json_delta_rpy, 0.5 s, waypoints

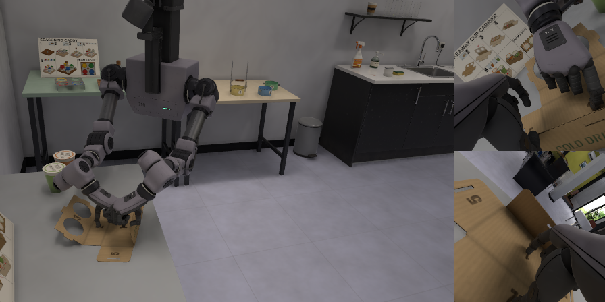R 597 64 17, 22 10 -97, -31 95 3, 47, tips 13 5 124, 24 90 125, 5 44 67, -12 41 59, -27 39 54. L 661 149 75, 11 -6 -99, -50 86 -11, 24, tips 15 -20 109, 23 -74 109, 5 -43 74, -11 -40 66, -27 -38 59. Base. Camera 1595 684 855, -89 -20 -42, -25 96 9

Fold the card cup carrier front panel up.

{"right": {"position": {"x": 1.1, "y": 0.1, "z": 10.1}, "rotation": {"roll": -0.4, "pitch": 0.6, "yaw": 0.0}, "thumb": {"thumb_x": 2.1, "thumb_y": -0.4, "thumb_z": 0.4}, "index": {"index_x": 0.0, "index_y": -1.2, "index_z": 0.0}, "middle": {"middle_x": 0.0, "middle_y": -0.1, "middle_z": 4.5}, "ring": {"ring_x": 0.1, "ring_y": -0.3, "ring_z": 4.1}, "little": {"little_x": 0.1, "little_y": -0.2, "little_z": 3.1}}, "left": {"position": {"x": -3.9, "y": 4.9, "z": 29.9}, "rotation": {"roll": 0.4, "pitch": -0.1, "yaw": -0.5}, "grip": 0.27, "thumb": {"thumb_x": 0.3, "thumb_y": 2.0, "thumb_z": -0.2}, "index": {"index_x": 0.1, "index_y": -0.7, "index_z": 0.0}, "middle": {"middle_x": 0.0, "middle_y": 0.0, "middle_z": 1.1}, "ring": {"ring_x": -0.3, "ring_y": 0.3, "ring_z": -0.5}, "little": {"little_x": -0.1, "little_y": 0.8, "little_z": -0.4}}, "base": {"forward": -0.1, "left": 0.1, "turn_left": 0.0}}
